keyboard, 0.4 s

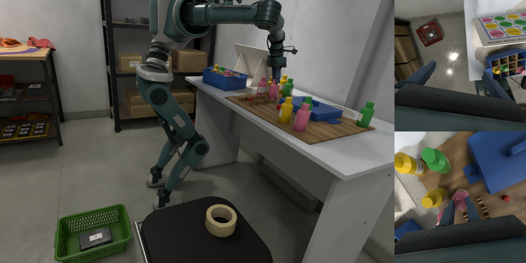R 421 259 1211, 20 98 5, 20 1 -98, 25. L 201 12 1811, 1 100 0, 9 0 -100, 110. Base. Camera 1119, 3 43 90, 100 -7 0

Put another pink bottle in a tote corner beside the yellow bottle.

R> a1 r59 w2 x8
